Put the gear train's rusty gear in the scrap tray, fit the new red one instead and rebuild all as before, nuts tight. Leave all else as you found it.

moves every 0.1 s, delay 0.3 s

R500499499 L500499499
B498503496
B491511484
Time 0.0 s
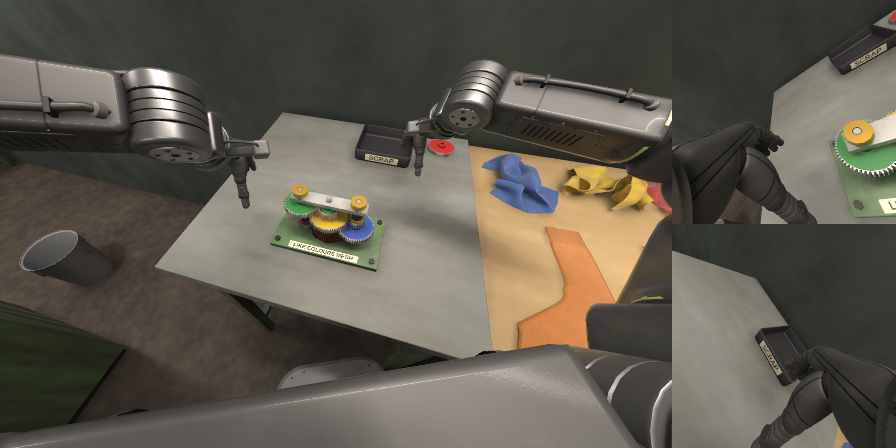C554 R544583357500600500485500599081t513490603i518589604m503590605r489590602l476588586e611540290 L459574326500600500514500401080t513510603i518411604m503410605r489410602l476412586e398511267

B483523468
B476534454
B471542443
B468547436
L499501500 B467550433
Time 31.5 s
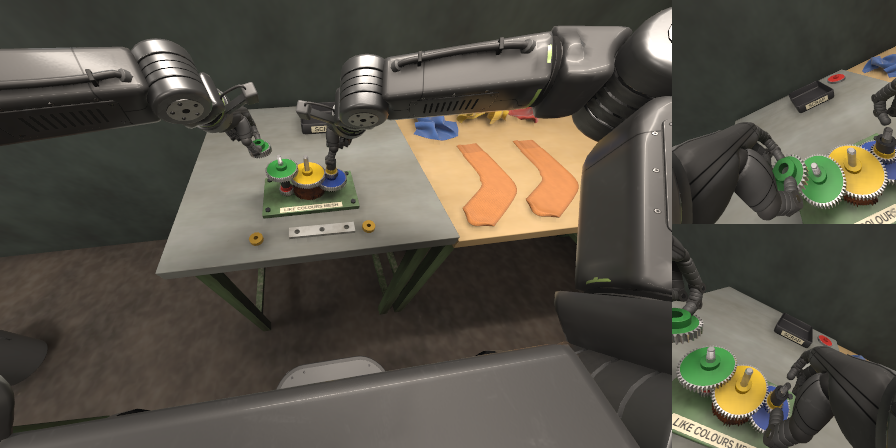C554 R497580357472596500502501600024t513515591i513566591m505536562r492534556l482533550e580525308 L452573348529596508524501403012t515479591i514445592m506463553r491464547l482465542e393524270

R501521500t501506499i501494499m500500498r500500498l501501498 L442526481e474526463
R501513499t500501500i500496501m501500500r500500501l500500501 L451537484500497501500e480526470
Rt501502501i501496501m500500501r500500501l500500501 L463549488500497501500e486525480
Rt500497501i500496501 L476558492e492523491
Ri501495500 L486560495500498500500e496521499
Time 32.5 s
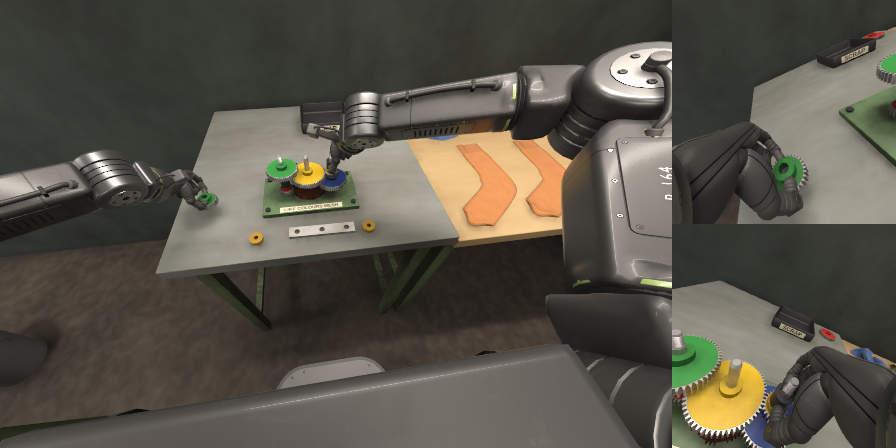C554 R498590360471596501503500600016t514517591i515553592m505536561r492534556l482533550e580531310 L422606340528596509531500405012t515479591i514445592m506463553r491464547l482465542e377543252

Rt501512497i501492495m500500498r500500497l500500498 L501505499t500501500i500499500
Rt501516494i502488491 Lt500502500i500498500
Rt501512495i503488492m500500497l501500498 Lt500503500i500498500
Rt501508496i501489493m500500497r500500498l501501498 Lt500504500i500498500
Rt502509496i497488493r500500498 Lt499508500i499492500m500501503r500501502l500501501
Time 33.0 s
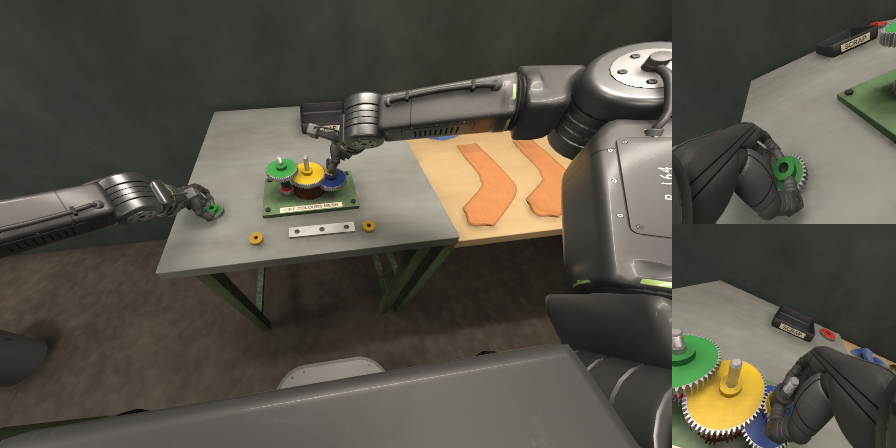C554 R497590360471596501503500600011t514520591i516552592m505537560r492534553l482533548e580531310 L422611340528596509531500405014t515479591i514443592m506463553r491464547l482465542e377545253

Rt502510495i496487491m500500497r500500498l500500498 Lt498508500i499491500m500501506r500502505l501502505
Rt502511495i499485491r500500498l500500498 Lt497507500i498491500m500501506r500500504l500501503
R500499500t502511494i498485491m500500498r500500498 L502500500m500500505r500500503l501502503
R500489500t503511494m500500498r500500498l500501498 L510495503t499500500i500500499m500500504r500500505l500501504
R500476500 L520488506t500495499i501508498m500500502r500501503l501501503
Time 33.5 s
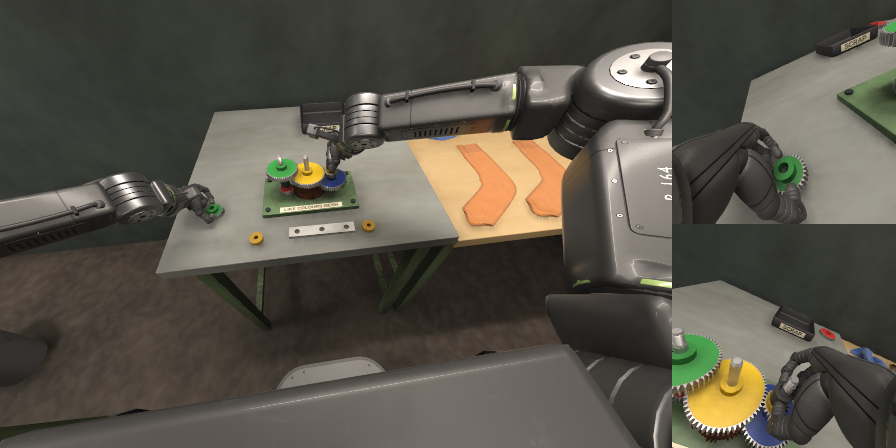C554 R497590360471596501503500600009t513522591i523550591m505537556r492534551l482533546e579531311 L422611340528596509531500405025t514487590i513435591m506464558r491466551l482466546e377545254

R502457500i502486491m500501498r500501498 L535478510t501488498i502513496m500500498r501500500l500499500
R504444498t499510494i503487492l500501499 L545469513t501485497i502516495r500500498l501500498
R518450495t498509494e516479485 L551466515t500502501i499496502m500500501r500500501l500500501e523480536
R535467490t498507496i501489494r500501499 L553464516
R552490486t498508495i499488493 L555464516
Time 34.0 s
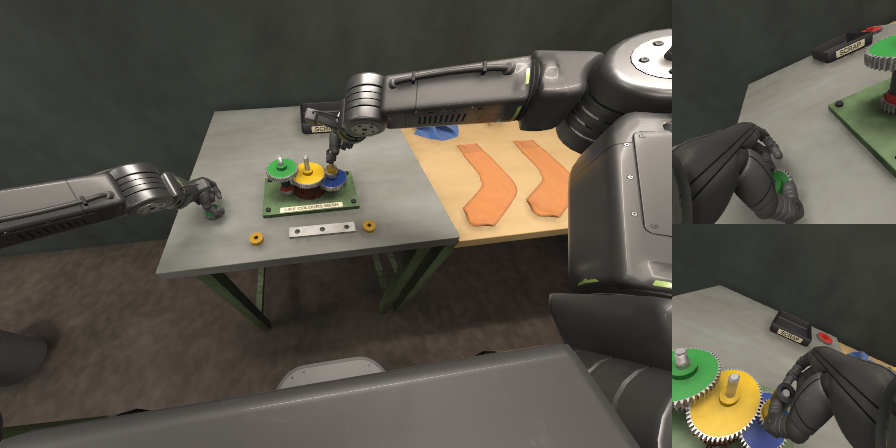C554 R498579360471596501503500600011t517522592i516552592m505537553r492534548l482534543e581527308 L432606343528596509531500405011t514478589i515445588m506464559r492466553l482467548e381542260

R561508484t500509495i500486492 L556464517r500500501
R565519482t500511494i503485491r499501499e554520468 L555465517e536479535
R565524482i503485491e552523465 L553467516e538479532
R559532484e545526466 L544480513
R549541486t498511494e536529471 L534495509
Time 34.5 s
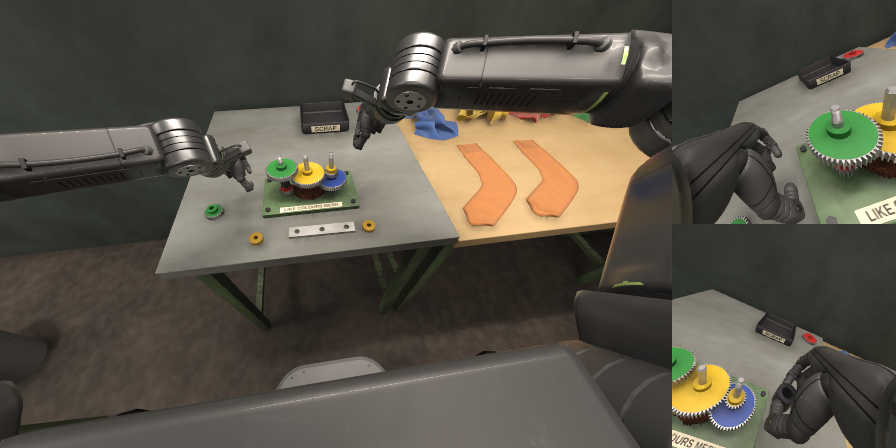C554 R517574355471596502503499600011t517522592i515553592m505538553r492535547l482535543e599527298 L454591351528596509531500405022t513485591i513436591m506464562r492466555l482467550e393533275

R532553490e522528483 L520509506
R516562494e509525496 L509516503t500498500i500502500
R505563497 L502514500t501495500i501505500
R501557498t502513493i501482490 L499508499
R500545498t501509497i500494499 Li500505500
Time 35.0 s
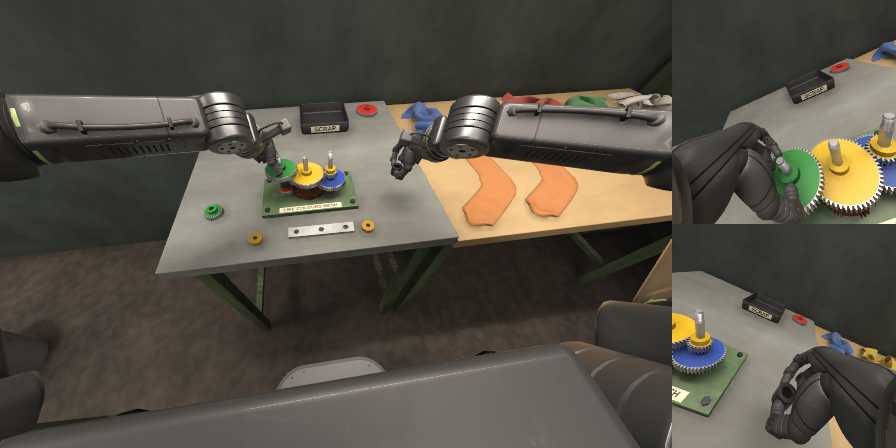C554 R536593350471596501503500600010t514522591i518552592m505538553r491536547l482535543e613539287 L468588355528596509531500405022t513485591i513437591m506464562r492466555l482467550e403531284

R499533499t501508498 Li500505500
R499520500t500504500i499501502m500500501r500500501l500500501 L499505500
Rt499493503i498512503m500500505r501499505l501499503 Lt499497501i500504501
Rt499485503i497522503m500498507l501498506 Lt500496501i500499501
Rt499485502i497521503m500499508r500498507l500499503
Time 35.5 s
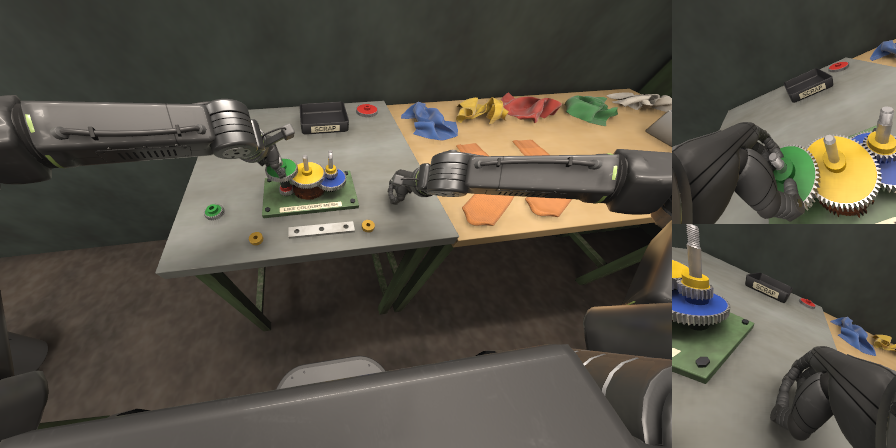C554 R536611350471596501503500600000t515532588i517541588m505538553r491536547l482535543e611546291 L468590355528596509531500405014t515481590i514444591m506464562r492466555l482467550e403531285

R500500500t499489501i498513501 Lt500496500i501504499
Rl500500501 Lt500492498i502511496m500500498r500500498l500499498
Lt500487495i502515493m500500497l501500498
Li502514493r500500497
Rl500500501 Lt500486495i503515493m500500497l501500498
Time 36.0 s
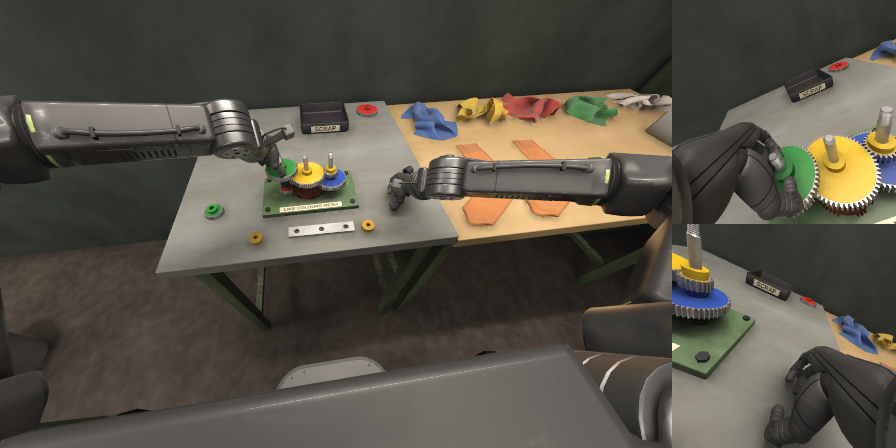C554 R537612350471596501503500600021t513516591i513563592m505536562r491533555l482534547e611546291 L468590355528596509531500405012t515479590i515445591m506464562r492466555l482467549e403532285

Rl500500501 Lm500500497r500500498
Lr500500498l500500498
Lm500500497r500500498l500500498
hold
Rl501500501 Lm500500497r500500498l500499498
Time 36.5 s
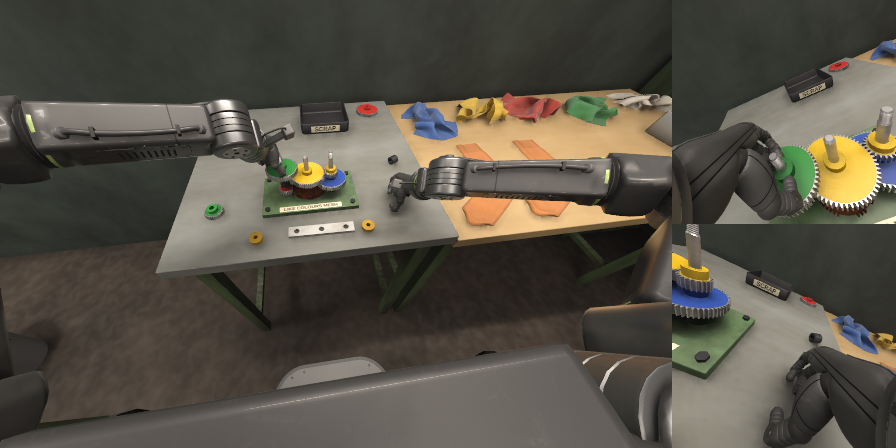C554 R537612350471596501503500600022t513515591i513564592m505536562r491533555l482533549e611546291 L468590355528596509531500405011t515478590i515444591m506464557r492466551l483467546e403532285

hold
hold
Lm500499499r500499498l500499499
hold
R493496501 Lt501482492i503520489
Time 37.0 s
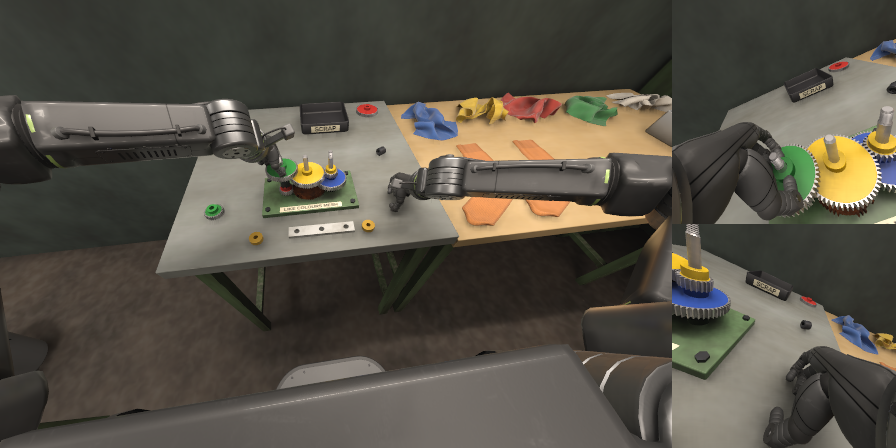C554 R537612350471596501503500600022t513515591i513564592m505536562r491533555l482533550e611546291 L468590355528596509531500405011t515478590i515444591m506464553r492466549l482466544e403532285

R482491504 Lt501481491i504521488m500499500r500499499
R469483508e478488522 L499498500t501480491
R457477511e468484529 L499489500
R449472512e461481532 L498471500
R445470512e458482531 L499451499
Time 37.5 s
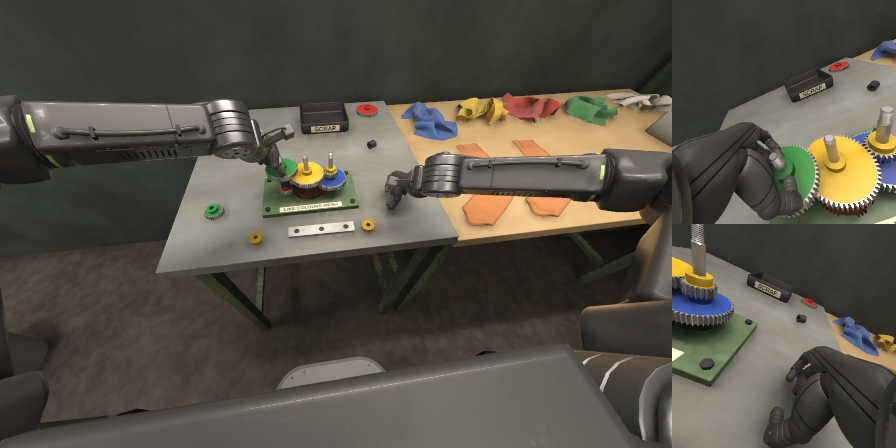C554 R530609352471596501503500600022t513515591i513564592m505536562r491533555l482533550e608545294 L468589355528596509531500405012t515478591i514445592m506462553r492465547l482465543e403531285

R444469511e455482529 L492440493
R444470512e451484527 L481443484
R449473511e455486522 L468461472
R456477509e460489517 L456480462500500500500
R469488505 L450502456
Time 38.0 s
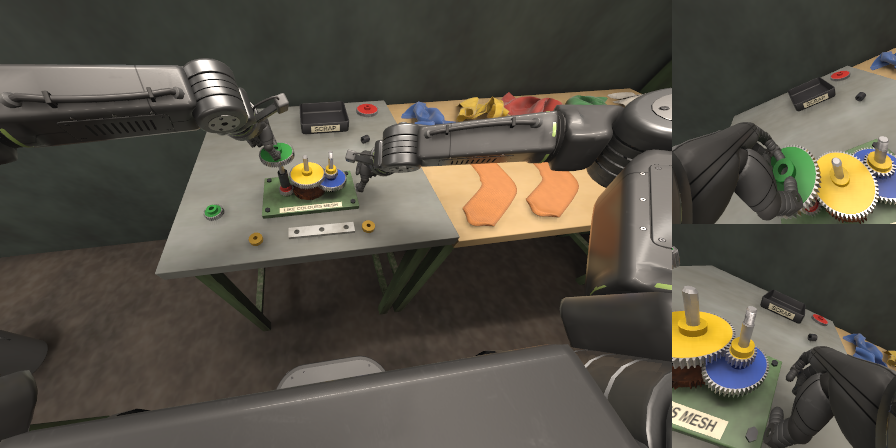C555 R509598357471596501503500600022t513515591i513564592m505536562r491533555l482533550e590537306 L466573353528596509531500405012t515479592i514446593m506462553r492465547l482465543e401524279

R484502502t500501500i500499500 L449518455
R495509500t501505500i501495500 L456533460
R500508500 L464546467
R501504500i501495500 L475558476e481530477
Rt500500499i500495500 L485565485e490528491
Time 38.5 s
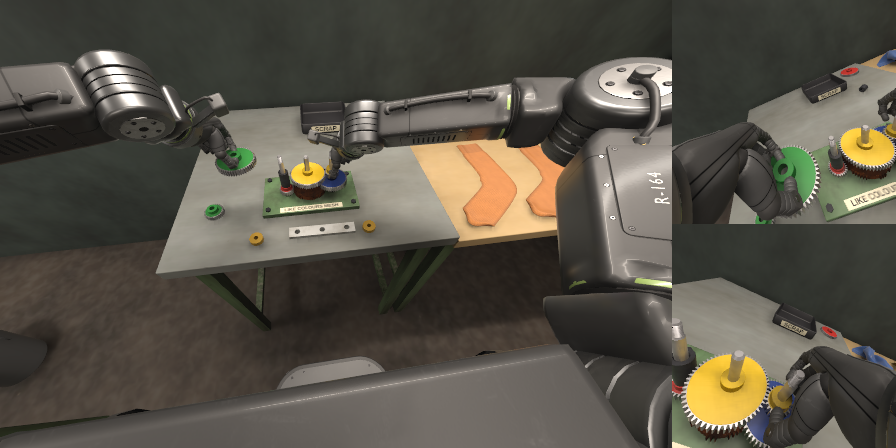C554 R497594359471596501503500600021t513516591i514562592m505536562r491533555l482533550e580535311 L447574337528595510531500405012t515479592i514446593m506462553r492465547l482465543e384529261

Rt500500499i500498499 L493565492e498524503
Rt500507498i501492497m500500498r500501498l500500499 L498561496
Rt501516495i503486492m500500497r500500497l500500498 L500549498
Rt502520493i504483490 L501536498r499499500
Rm500500497r500500498l501500498 L501522499t500490496i502510495
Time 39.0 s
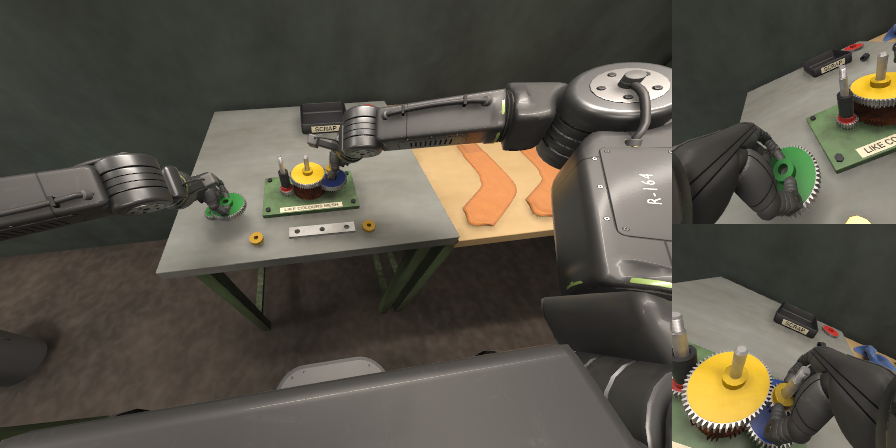C554 R497595360471596501503500600015t514519589i514556591m505536561r491534554l482533549e580536311 L440603331528596509531500405012t515479592i514446593m506462553r492465547l482465543e379541256

Rt502522491i505479488m500500497r500500498l501500498 L501511499t500501500i500501500r500501500
Rr500500498 L501504500i500499500r501501500
Rm500500497r500500498l500500498 Lt500502500i500498500
Rr500500498l500500498 Lt500502500i500498500
Lt499504500i499496500
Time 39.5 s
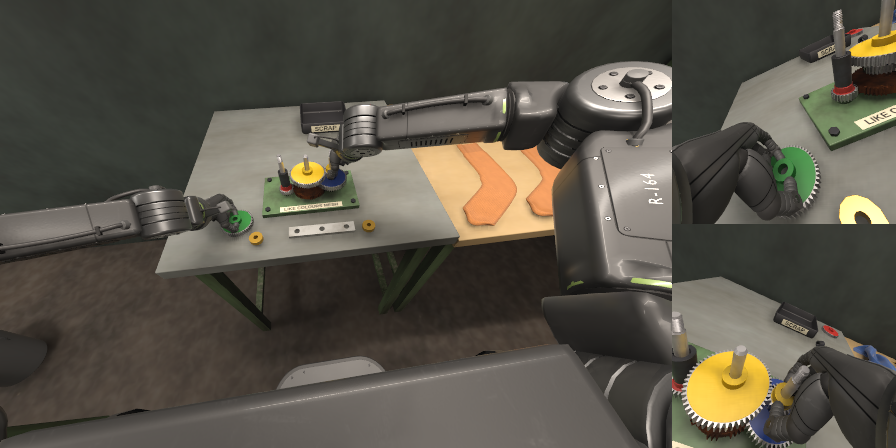C554 R497595360471596501503500600014t515520591i514556592m505537557r492533551l482533547e580536312 L440611331528596509531500405013t515480592i514445593m506462553r492465547l482465543e379545258

Rm500500498r500501498l500500498 Lt499509500i499490499m500501504r500501501l500501503
Lt498509499i498489499m500502506r499501505
Li499491499m500502506r499501504l501502503
R501499500t500521490i504480488m500501499r500501499l500501499 L500498499500499500500t498504499m500500505l500501504
R501490500t500519491i504481489 L502487500500496500500t499498499i500503499m500499504r500500505l500501504
R501477500t500518492i504482490 L506473502500493500500t500490499i501511498m500499501r500500502l500500502
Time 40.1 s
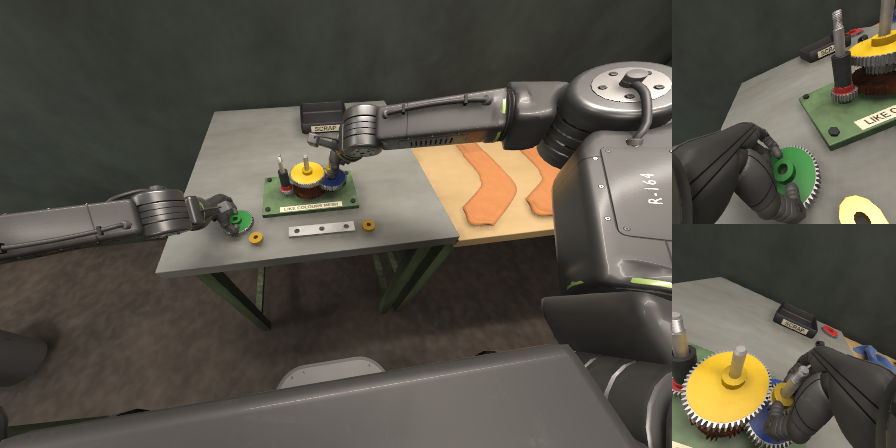C554 R497595360471596501503500600014t516520591i514556592m505537554r492534548l482534544e580536312 L440611331528596509531500405026t514488591i513435591m506464557r492466550l482466546e380545259

R501457500t500517492i503485491r500501499l500501500e501478494 L515460508500489500500t501484497i502516496m500500497r500499499l501499498e511479517
R502443499i503486492e502472491 L525453513500487500500t502485497i502514496m500500497r500500498l501499498e520473529
R506436498t500516492e505470489 L536454520500485500500t500505501i499495502m500500502r500500502l500500502e531470541
R514439494i503486492e512474486 L543458524500485501500t500509502r500501503l500500501e540469546
R530455486t499512494i502488493e528483480 L547461525500485501500i498489503r500500502l500500501e550460546
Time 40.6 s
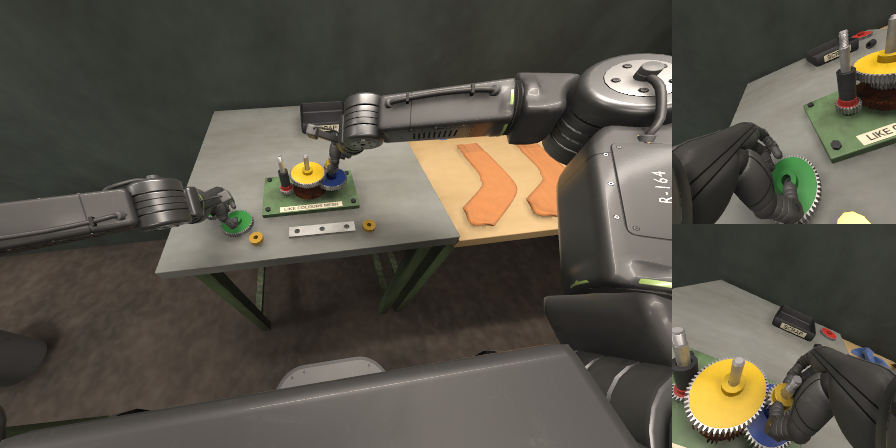C554 R497586359471596501503500600013t515521591i515554591m505538553r492535547l482535543e581530310 L443602333527596511539500408011t513478589i515445589m506463559r492466552l482467548e383540263

R546473477t499510495i501489494e543494474 L548461525500486500500t500504501r500500501l500500501e559450540
R557488471t500511494i501487493e553504469 L549461525501485500500e566444531
R559500470t501513494i502486492e553512467 L548464526501485500500e573445524
R549520476i502485492e544520472 L549472528501484501500e579455521
R534539483i502485492e531525482 L548485529501484500500e576476523
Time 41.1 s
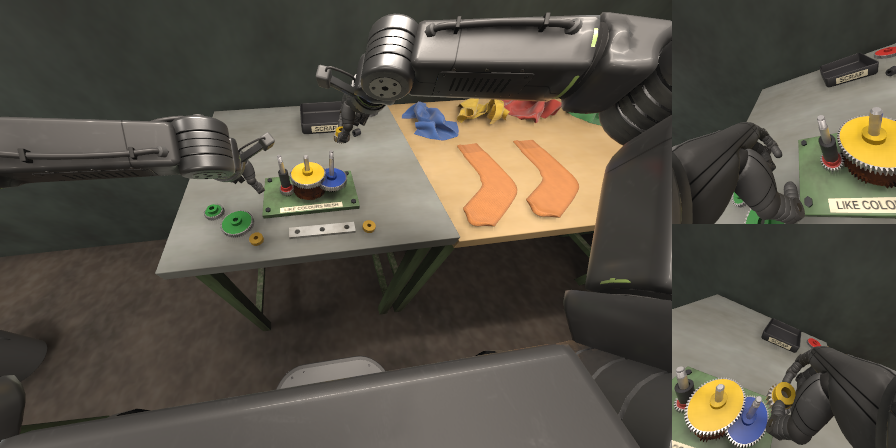C555 R508567355471596501503500600012t514522591i515555592m505538553r492536547l481535543e594524300 L461585343524596516558499419022t513484590i513436591m506463562r492467555l482467549e404522280

R519555490e517527494 L540511524501487500500e562500525
R507563495e507527503 L529534517500491500500e545518525
R501567497e500526508 L516545509500495500500
R499566497 L506544503e512528517
R499559497 L502535499e503524512
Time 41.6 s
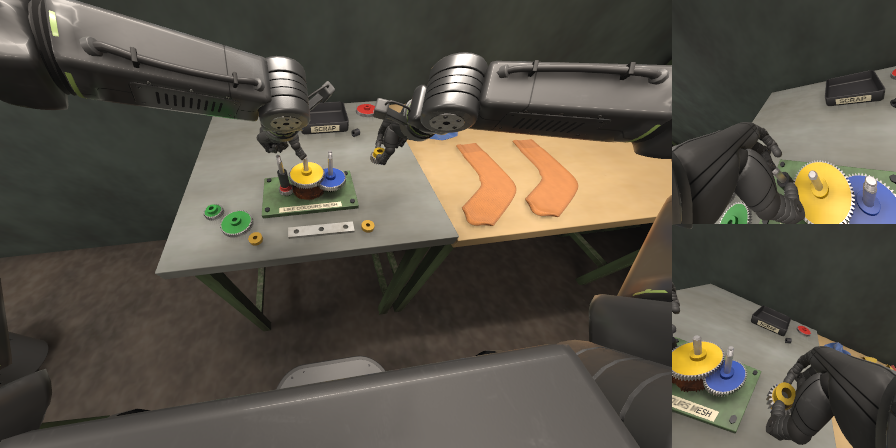C554 R524580347471596501503500600012t514522591i514555592m505538553r492536547l481535543e606534294 L479579355519596522575500434022t513485591i513436591m506463562r492466555l482467550e431513290

R500550497 L500525498t500496500i500503500
R500538498 L499515498t501495500i501505500
R500527498t500510496i502489495 L499507499
R499515499t500503499i501497499 L499504499i501505500
R499507500t500499500i500501500 Li500504500
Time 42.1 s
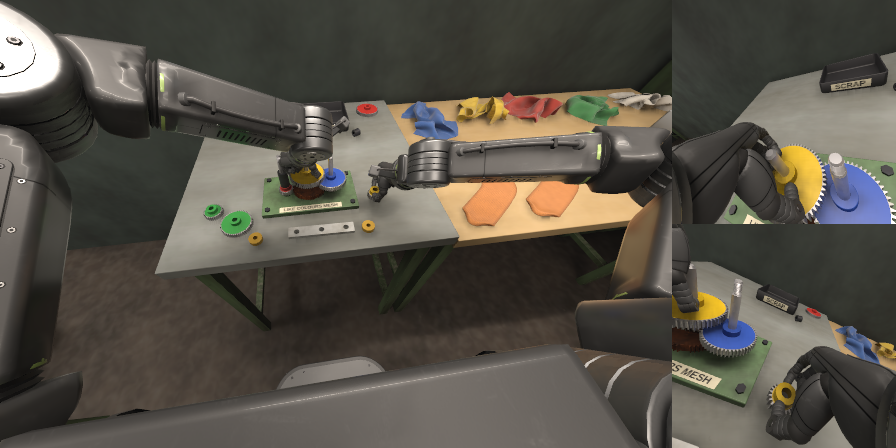C554 R524606347471596501503500600012t514522591i514555592m505538553r492536547l481535543e605544297 L483595357518596522577500436020t513483591i514437591m506463562r492466555l482467550e435521295

Rt500498500 Li500504501
Rt500497500i500502500 Lt500497501i500499501
Rt499497500i499502500 Lt500496501
Rt499493501i499507500m500500502r500500501l500500501
Rt499493500i499508499m500500505r500499503l500498502 Lt499499500i500500501
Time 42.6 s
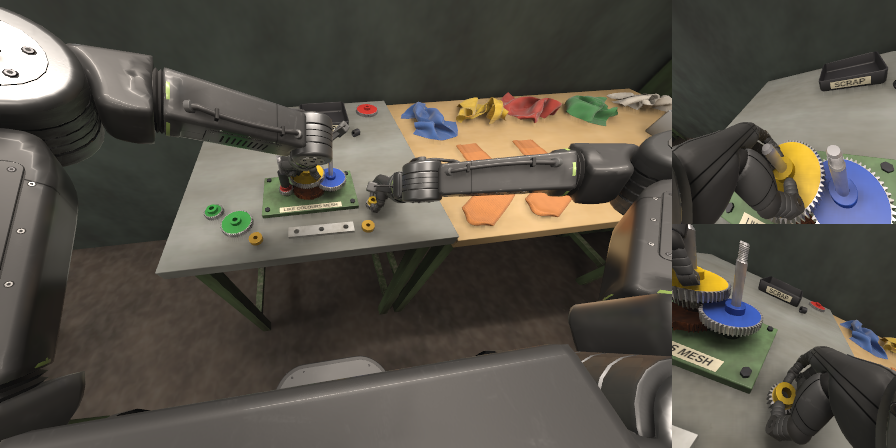C554 R524611347471596501503500600014t514521591i514557592m505538553r492536547l481535543e604546298 L483595357519596522577500436014t515481590i514443591m506463562r492466555l482467550e434522296

Rt500496499m500499506l501498505 Lt499495499i500507498m500500499r500500499l501500499
Rt500500499i500502499m500499506r500499505l500499503 Lt500490497i502512496m500500497r500500498l501500498
R499500499i500499500m500500504l500500502 Lt501486495i503514494r500500497
R498500499m500500503l500500501 Lm500500497l500500498
Rr500500502l500500501 Lt501485495i502514494m500500497r500500498l500500498
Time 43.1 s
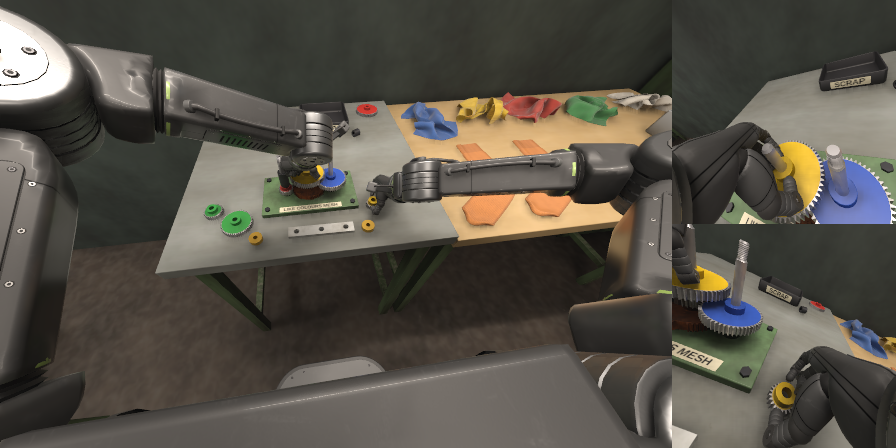C554 R524611347471596501503500600025t513513590i513565591m505537558r492535550l482533546e604546298 L483595357519596522577500436012t515478590i514444591m506463562r492466555l482467550e434522296

Rl500500501 Lr500500498
Rr500499502l501499502 Lm500500497r500500498l501500498
hold
Lm500500498r500500498l500500498
Rl500500501 Lm500500498r500500498
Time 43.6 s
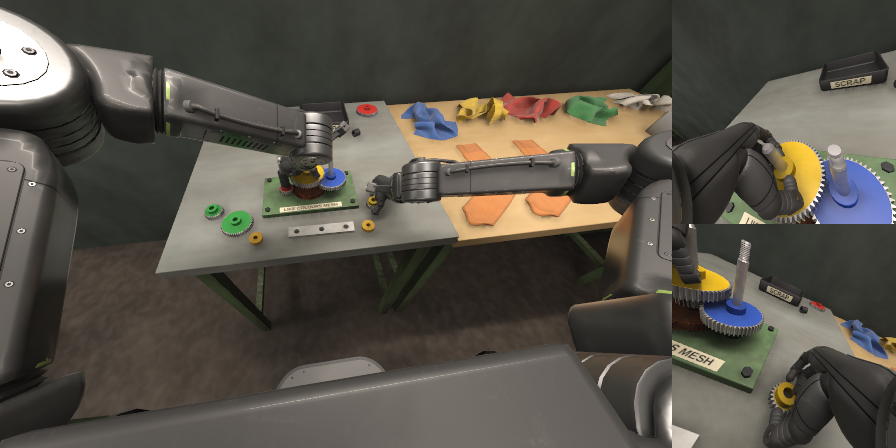C554 R524611347471596501503500600023t513515590i513564591m505537562r492534554l482533548e604546298 L483595357519596522577500436012t515478590i516444591m506463557r492467551l482467546e434522296

Lt501480491i503519490m500500498l500500498
Li503520489m500499498r500499499l500499499
Lt502479490r500499499l500499499
R499499500
R498491500 L499498499
R495478502 L499489499
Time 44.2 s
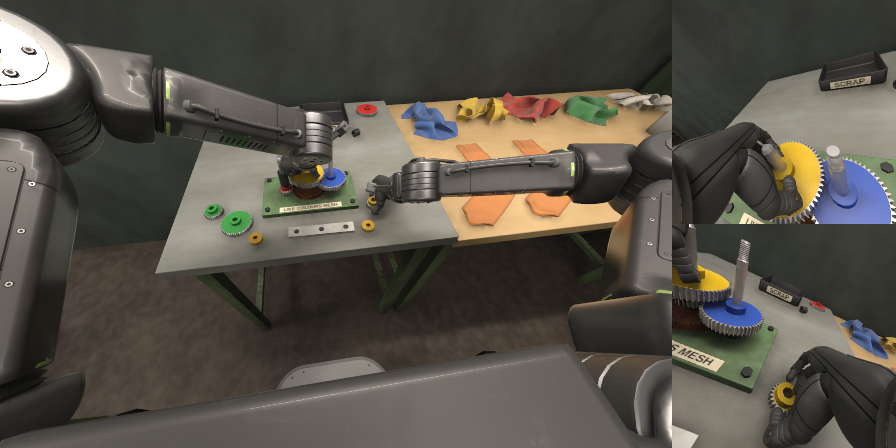C554 R524611347471596501503500600023t513515590i513564591m505537562r492533555l482533550e604546298 L483595357519596522577500436012t515478590i514444591m506462553r492466548l482466544e434522296

R483469507 L499474499i504520488r500499499l500499499
R468466514e473480519 L499455499
R454470519e458480528 L498440499t502478487e496471485
R445478524e448485532 L496434499e500462479
R446487524e448492529 L484439498501503500500r499499500e489466477
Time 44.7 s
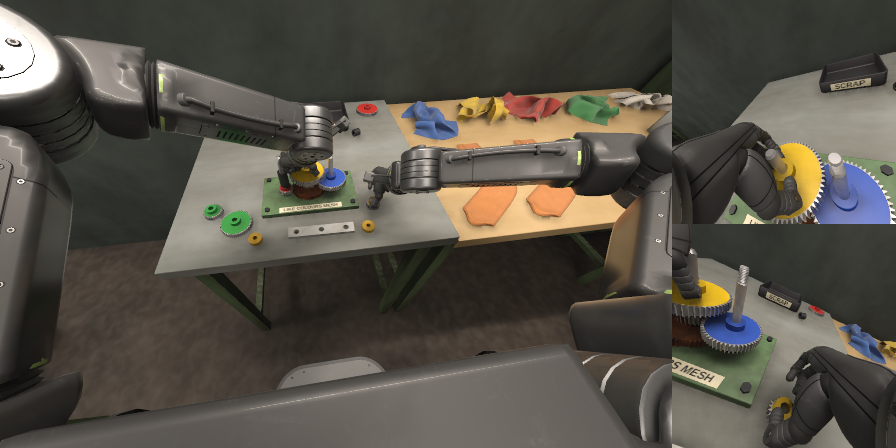C555 R519603349471596501503500600023t513515590i513564591m505537562r492533555l482533550e601542300 L483589357518596522577500436012t515478591i515445592m506462553r492465547l482465543e433519293

R452495521 L466454498500507500500e470477476
R466503514 L449474497500510500500e452491476
R480511507 L438491497500512499500e441505477
R492513502t501504500i501495500 L434502497500512500500e438515477
R498510499 L434508497500513500500e439521475
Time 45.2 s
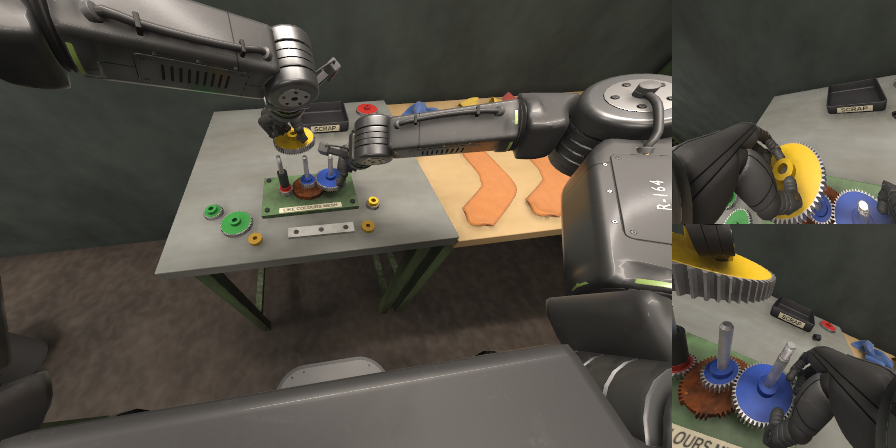C555 R499598359471596500503500600023t513515590i513564591m505537562r492533555l482533550e581538311 L474568357520596521573500431012t515478592i515445592m506462553r491464547l482465543e425507284

L438516497500514500500e445524475
Rt500503501i500496501 L442526497500515500500e451529476
R501505500i500496501 L451539498500516500500e456540482
Rt500503501i500496501 L462549499500516500500e465543488
Rt500504501i500496501 L476557499500515501500e476541495
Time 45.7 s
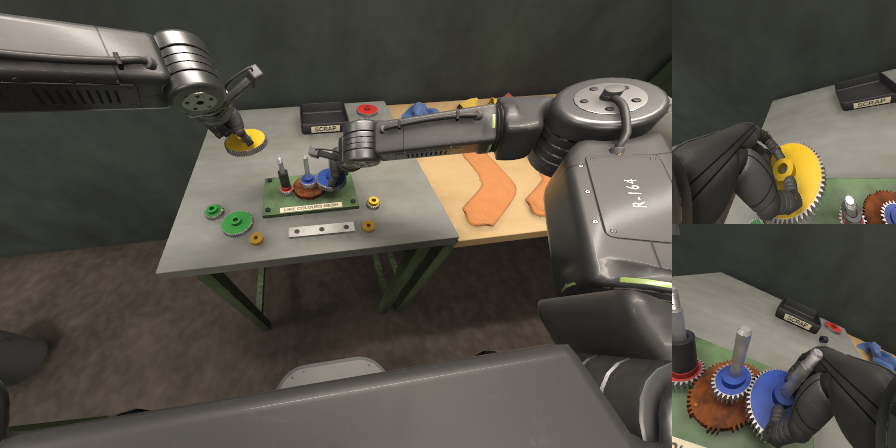C554 R497601360471596501503500600017t514518589i514558591m505537562r492533555l482533550e579540312 L445575356525596516555500417012t515478592i515445592m506462553r491464547l482465543e400516274

Rt499499501i500496501 L487561499500514501500e485540501
Rt500500501i500500501 L496559499500512500500e491539505
Rt500509498i501493497m500500499r500501499l500500499 L499554499500511500500e495534506
Rt501517495i503486493m500500497r500500498l501500498 L501542499501508500500e499526507
Rt502522492i504482489r500500497 L501530499t503479488i504519488e501517506
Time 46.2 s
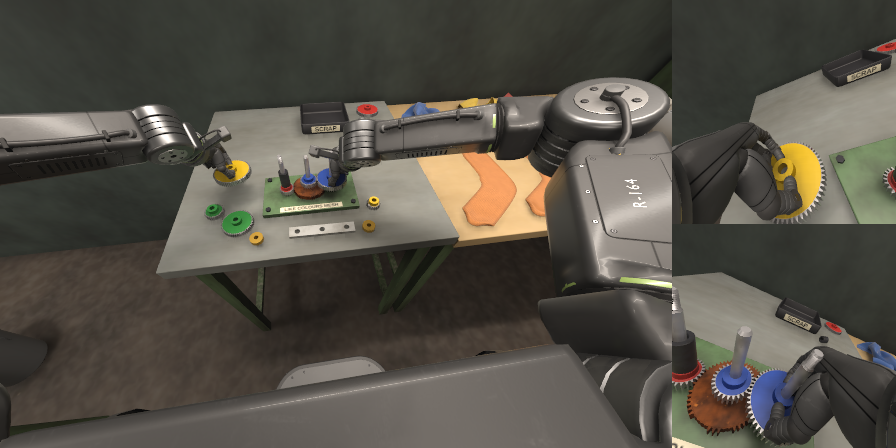C554 R497601360471596501503500600014t515519590i515554591m505537562r492533555l482533550e580540312 L436600356527596510537500407012t515478592i515445592m506462553r491464547l482465543e390533271

Rm500500497l501500498 L502520500t501489495i502510495e502510505
Rt501521491i503480488m500500497r500500498l501500498 Lt499500500i501500500
Rr500500498l500500498 L501504500t499501500i500499500
Rm500500497r500500498l500500498 Lt499502500i499498500
Lt499503500i499498500
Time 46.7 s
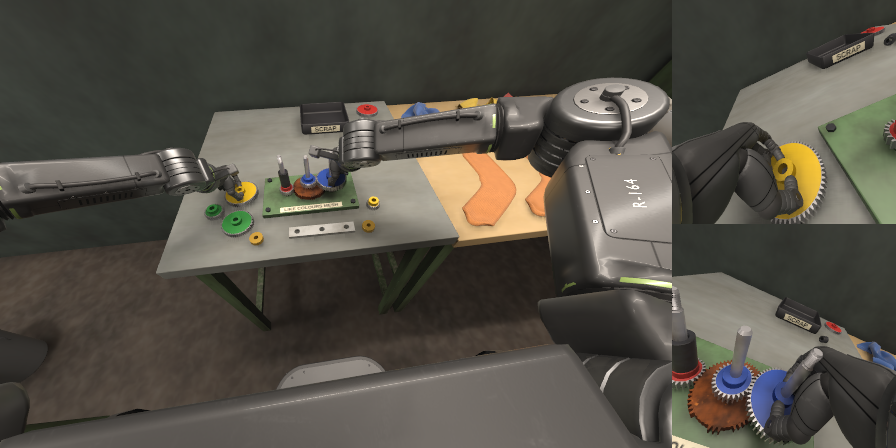C554 R497601360471596501503500600012t515521590i515555591m505537558r492533552l483533547e580540313 L436611356527596510531501405012t515478592i515444592m506462553r491464547l482465543e389541273

Rm500500498r500500498l500500498 Lt500504500i500497500
Rm500500498r500500498 Lt499508499i500493499m500501504r500501503l500501501
Lt498508499i499494499m500502506l501502505
Li499496499m500502506r501503504l500501503
Rm500501499r499501499l500501499 Lt499503499i499499500m500500505r500501505l501502503
Lt500502500m500499504l500501504
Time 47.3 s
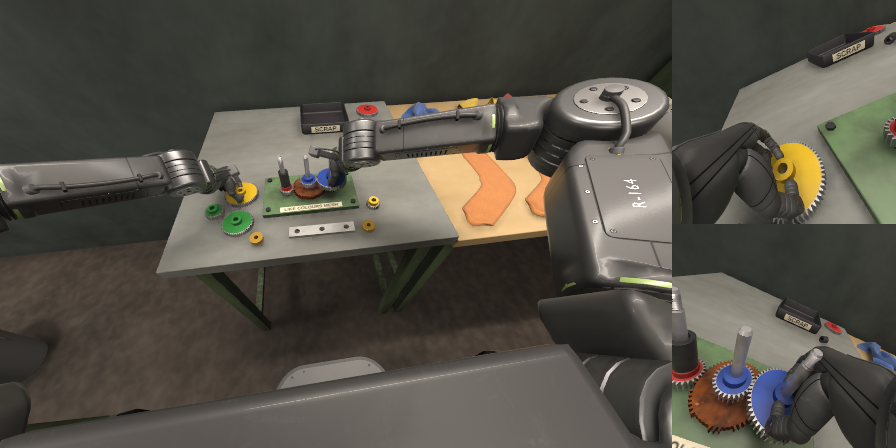C554 R497601360471596501503500600012t515521590i514555592m505537554r492533549l482533544e579540313 L436611356527596510532500405021t514484591i514438592m506463555r491465549l482465543e389541274

L500501501t501501500
Lt501500500r500500502
Lt501499500
Rt501521490r500501499l500501499 Lt499497500i500502500r500500501
Lt500490499i502510497m500500499r500499499l501499499
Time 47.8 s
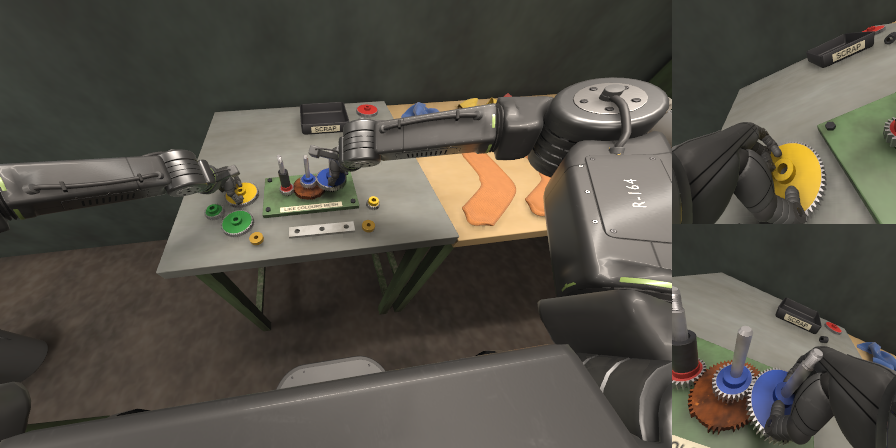C554 R497601360471596501503500600013t515521590i514555592m505538553r491534548l482534544e579540313 L436611356527596510532500405026t514488590i513436592m506463562r491466554l482468549e389541274

Lt500482496i503518493m500500497r500500497l501500498
R501503501 L501498500t501482495i503516493
R501495501 L501486500500496500500t500506501i498491502m500500501r500500501l500500501
R501485501 L502474500500493500500t500507501i498490503r500500502
R501483501 L502475500500493500500t500509501i498488503
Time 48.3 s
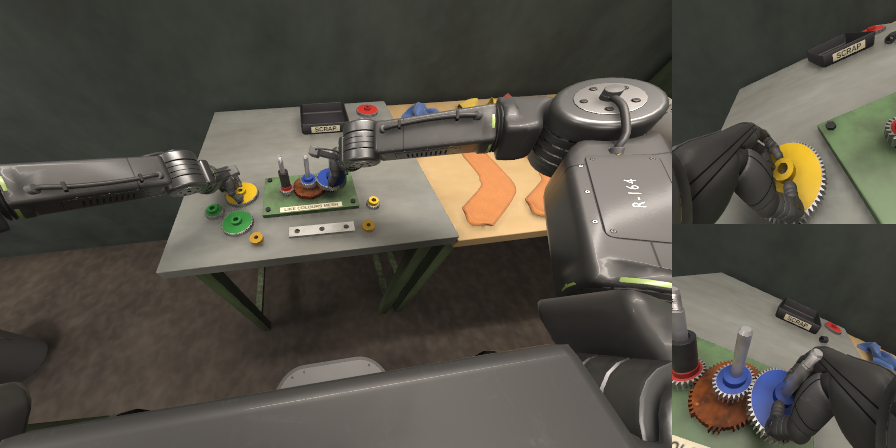C554 R497600360471596501503500600013t515521590i514555592m505538553r492535547l482535543e579540313 L436612356527596509532500405013t514480589i515445589m506463560r492466554l482467548e389541274

Rt502522488i505480485r500501500 L502485498t500504501i500496501r500500501
Lt499500500i500501500
Lt500498500
hold
R500499499500500500500
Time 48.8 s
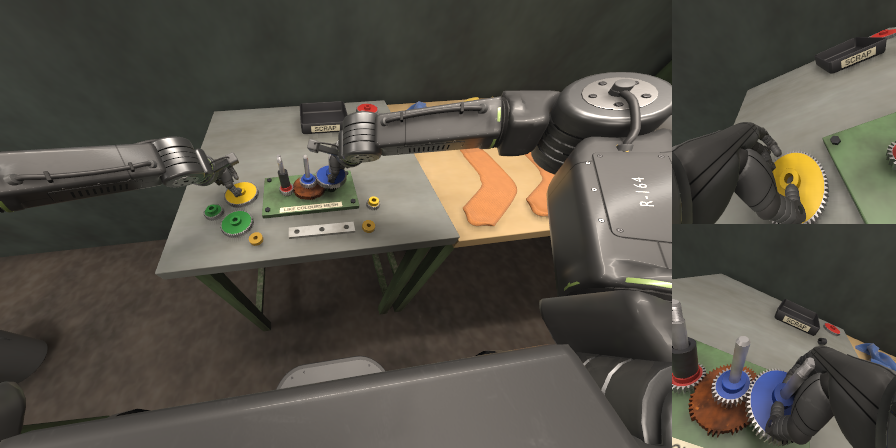C554 R497597359471596501503500600012t514521592i514554593m505538553r492535547l482535543e580538312 L437604356527596511538500408025t514487591i513434592m506463562r492466555l482467550e389538272

hold
hold
hold
hold
R501490499 L502487499500496500500
R501479499501500500500 L505473499500492500500
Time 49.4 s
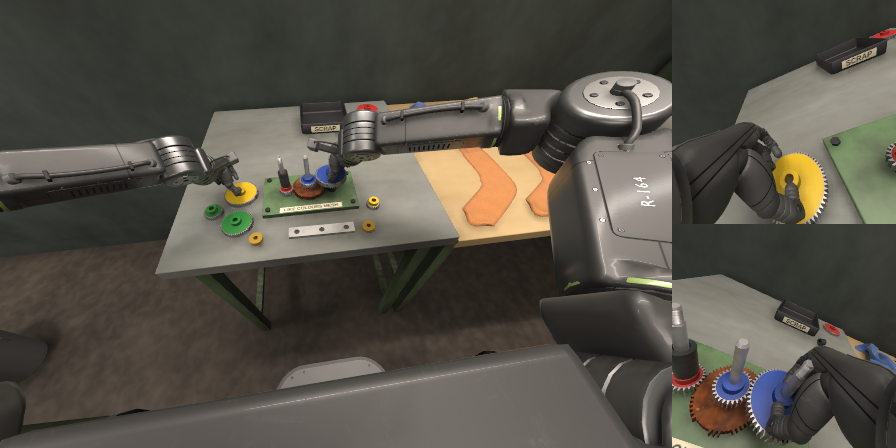C554 R497597359471596500503500600012t514521592i514554593m505538553r492536547l482535543e580538311 L437604355527596511538500408022t514485591i513436592m506463562r492466555l482467550e389538272

R501463499 L516460499500486500500
R501449499 L528454498500482500500e521475515
R501438500e501472492 L541455499500481500500e532472523
R505436501e503472490 L549460499500481500500e541472528
R519450505e513481488 L554464499500481500500e550468529
R536469509e525493486 L557466499500481500500e561460526
